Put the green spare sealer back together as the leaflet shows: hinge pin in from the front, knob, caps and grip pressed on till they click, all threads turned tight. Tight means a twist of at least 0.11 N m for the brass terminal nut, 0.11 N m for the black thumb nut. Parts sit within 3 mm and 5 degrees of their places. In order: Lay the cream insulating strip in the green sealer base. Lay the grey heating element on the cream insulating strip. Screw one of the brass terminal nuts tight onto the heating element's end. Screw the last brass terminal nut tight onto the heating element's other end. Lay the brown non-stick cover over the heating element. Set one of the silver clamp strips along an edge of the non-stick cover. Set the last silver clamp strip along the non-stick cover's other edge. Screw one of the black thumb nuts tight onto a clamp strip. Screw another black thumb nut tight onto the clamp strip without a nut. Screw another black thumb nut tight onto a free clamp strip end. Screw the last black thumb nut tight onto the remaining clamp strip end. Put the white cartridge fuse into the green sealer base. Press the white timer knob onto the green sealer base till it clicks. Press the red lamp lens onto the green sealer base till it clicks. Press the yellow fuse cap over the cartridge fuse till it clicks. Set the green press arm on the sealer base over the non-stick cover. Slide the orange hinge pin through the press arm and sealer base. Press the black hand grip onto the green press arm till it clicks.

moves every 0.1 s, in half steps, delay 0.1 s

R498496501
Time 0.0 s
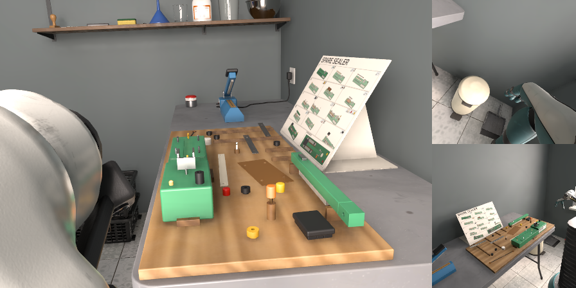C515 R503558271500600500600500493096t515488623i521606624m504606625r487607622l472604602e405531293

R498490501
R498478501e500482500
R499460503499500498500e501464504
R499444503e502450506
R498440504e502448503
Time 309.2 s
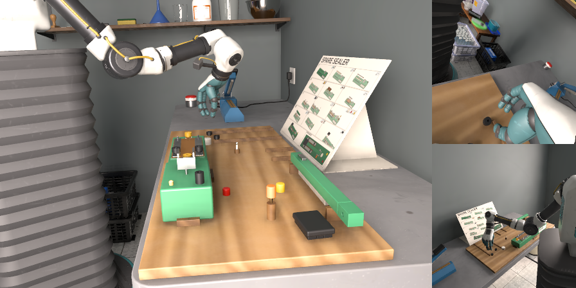C515 R493552545500600500444500583029t515525624i524569625m506569625r490540566l479539559e436504499

R493548500
R496542501
R496526501
hold
hold
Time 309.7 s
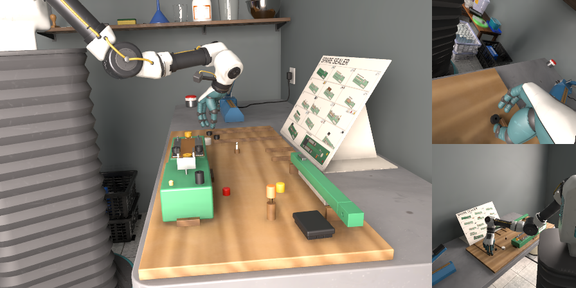C515 R493562545500600500444500583029t515525624i524569625m506569625r490540566l479539559e436505500

hold
R497502499500498500500
R497508499
R498514501
R498516501502500499500
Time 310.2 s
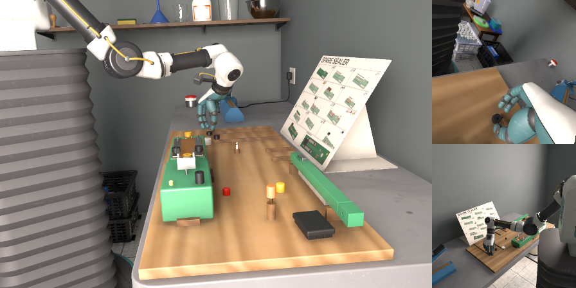C515 R493564544500600500444500583029t515525624i524569625m506569625r490540566l479539559e436504500

R498518501
R497516499
R498508501
hold
hold
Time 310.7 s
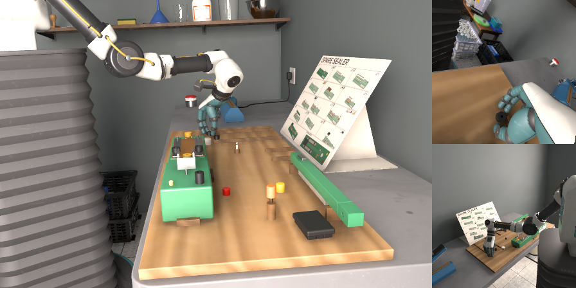C515 R493568545500600500444500583029t515525624i524569625m506569625r490540566l479539559e437504501

Rt500504500i500495500m500495500
hold
Rm500495500
Rt500503500i499495500m500495500
Rt500503500i500495500m500495500
Ri500495500m500495500
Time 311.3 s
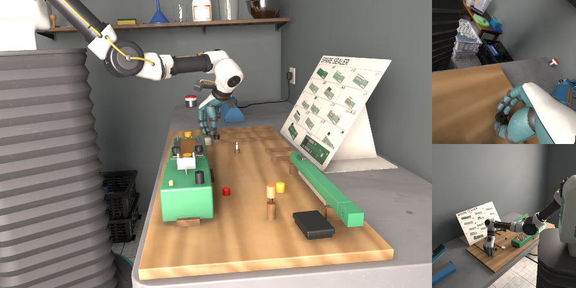C515 R493568545500600500444500583019t515529624i524564625m506563625r490540566l479539559e437504501

Rt500503500i500495500m500495500
Rt500499500i500499500m500499500
Rt500504499i499498499m500498499
Rt501508498i499497499m500497498r500500498l500501498
Rt501512497i499495498m500495497r500500497l501500497
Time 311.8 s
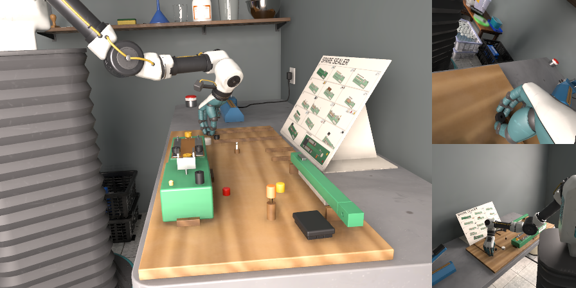C515 R493568545500600500444500583014t515530624i524559626m506560626r490540566l479539559e437504501

hold
Ri499494498m500494498r500500497l501500497
Rr500500497
Rl500500498
Rt501507498i499496499m499496498r500500497l500500498
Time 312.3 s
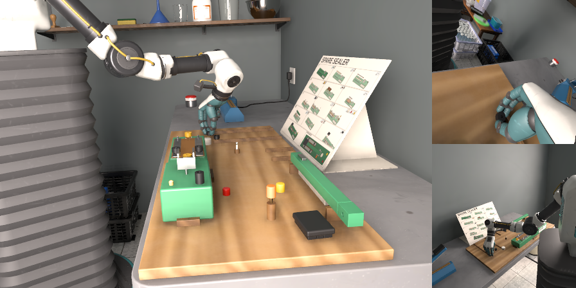C515 R493568545500600500444500583012t515532624i524559625m507559625r490540561l479539555e437504501

R497486499l500500498
R498466497500502500500r500501497l500501498
R500448476500510500500
R503440442500522500500
R506442403500530500500t501508498r499501499l500501499
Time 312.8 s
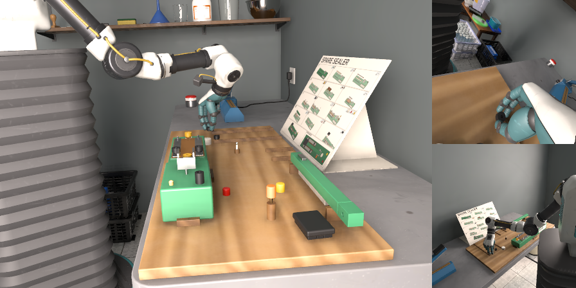C515 R493562543500600501446500584012t515532624i524559625m506558625r491541558l479540552e435505498

R508442382500536500500t501509498
R509444372501538502500t501510497i499495498r499501499l500501499
R508446375501538502500t501511497i499494498m500496498r500501499l500501499
R507452391499532503500m500495498
R505462419498524501500r500501499
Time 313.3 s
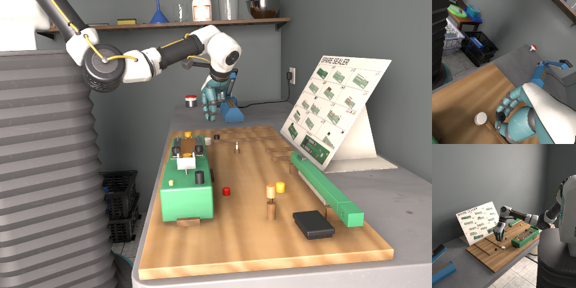C515 R496550518501600501470499595011t515532624i524559625m506559625r490542557l478541551e432507464

R503476452500516500500
R501488480t501509498m500496499
Rt501507498i499496499m500497499
hold
hold
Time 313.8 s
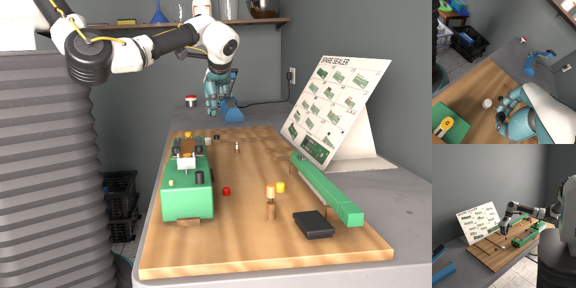C515 R497543503500600501485499599011t515532624i524559625m506559625r490543556l478542551e431500448

hold
B499500500
B490499495
B476499487
B461499479
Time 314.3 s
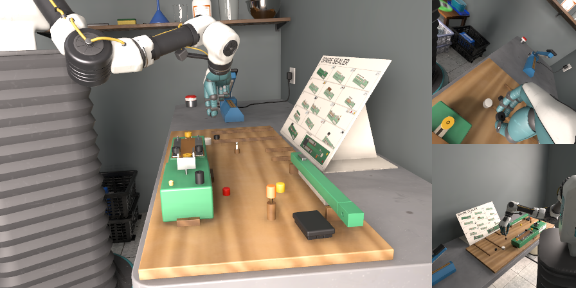C515 R497544503500600501485499599012t515532624i524559626m506559625r490543556l478542551e430500447

B452498475
B453498475
R498496501 B460499478
B474499486
hold
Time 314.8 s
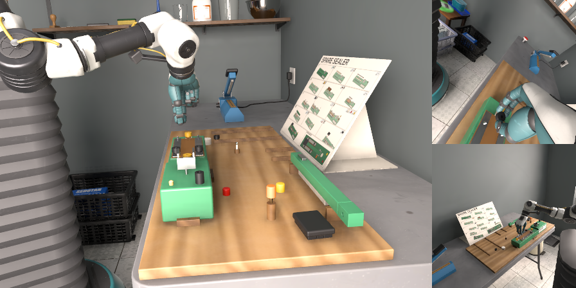C515 R475543479501600501493499600012t515532624i524559626m506559625r490543556l478542551e404500429

hold
hold
hold
hold
hold
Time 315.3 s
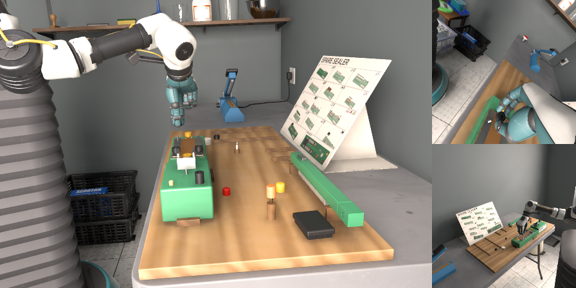C515 R474544477500600500495500600012t515532624i524559626m506559625r490543556l478542551e402500428

hold
hold
hold
hold
hold
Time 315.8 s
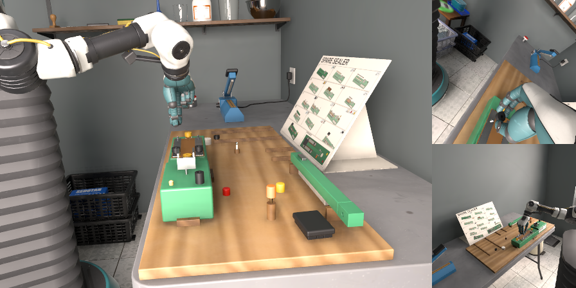C515 R473543476500600501495499600012t515532624i524559626m506559625r490543556l478542551e402500427

R498498501
R498502501
R498506501
R499508503
R499510503
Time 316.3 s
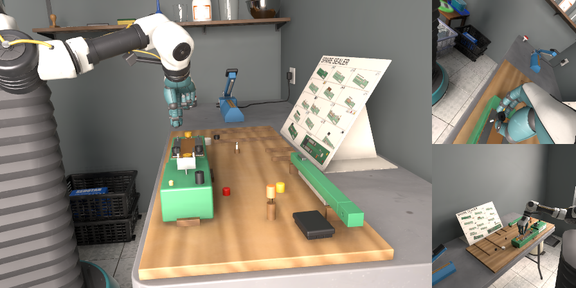C515 R473544476500600501495499600012t515532624i524559626m506559625r490543556l478542551e402501428

R499508503
R498508501
R498508501
R498510501
R499510503
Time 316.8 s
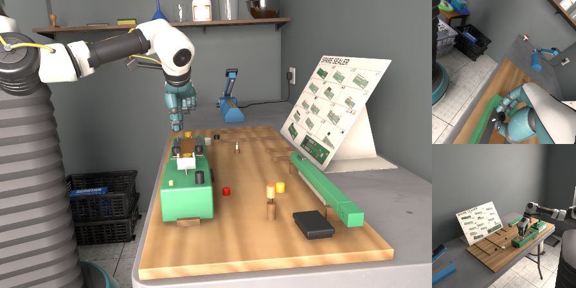C515 R473547476500600501495499600012t515532624i524559626m506559625r490543556l478542551e401502429

R501508502
R501508502
R498508501
R497508502
R498508501
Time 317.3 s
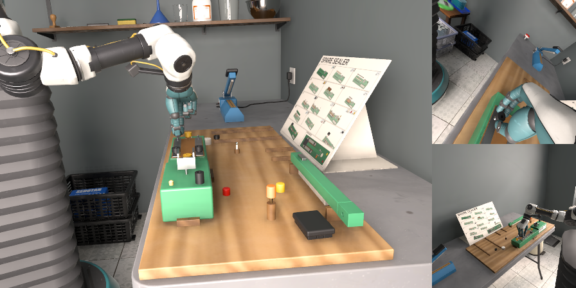C515 R473550476500600501495499600012t515532624i524559625m506559625r490543556l478542551e401503431

R498510501
R498508501
hold
hold
R499498503500538500500t501509498i499494498
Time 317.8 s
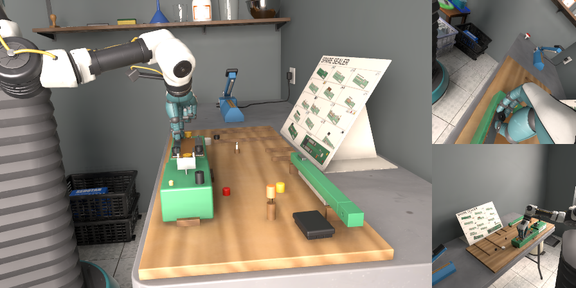C515 R473553476500600501495499600011t515532624i524559625m506558625r490543556l478542551e401504432

R499500503500574500500t502515496i498491497m500494498r500500501l500500501
R498498501500590500500t503523491i497487495m500491496
R498498501499590498500t504529488i497486494m500489495
R499498503499590498500t504531486i497484493m500487493
R498498504500592500500t504530487r500500499
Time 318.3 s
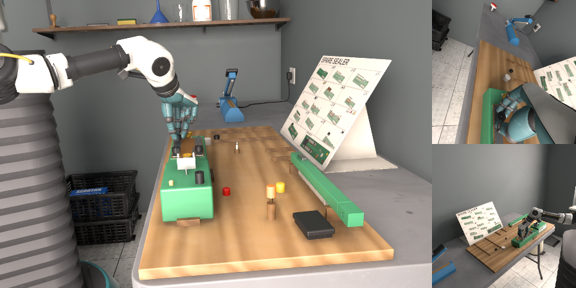C515 R473553476500600500548500587009t515533624i524558625m506557625r490543557l478542552e389506426

R499498503500596500500l501500499
R499498503499600498500t506530487
R499498503499606498500
R501498504499612498500
R501498504498616501500
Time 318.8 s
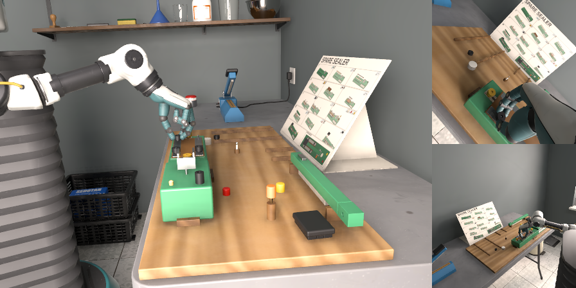C515 R473553476500600500598500522009t514533624i525557625m508558625r490542556l478542551e376517442

R501498504498622501500
R501498504498626501500
R501498504498626501500t506525490i497488495m498489495
R501498504498624501500t502510497i499495498m499496498
R501498504497610499500t500499500i500501500m500501500
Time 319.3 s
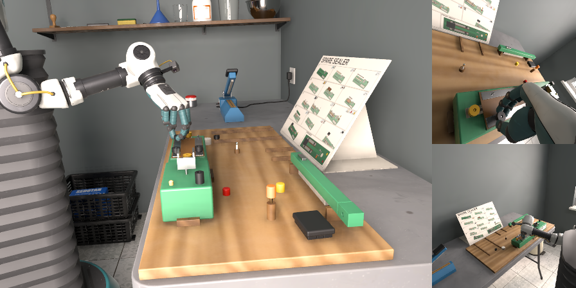C515 R473553476499600501567501426009t514533624i525557625m508558625r490542556l478542551e380520472

R501494504497536499500t500497500i500503500m501503500
R499492503500448500500t501495500i500505500m501504500
R498492501503394501500t502494500i500508500m500506499r500498503l500499501
R497492499502378499500t501496500i499507500m499506499r500498506l500498505
R497496499499376498500t501499501i499504501m498504500r500498506l500498504
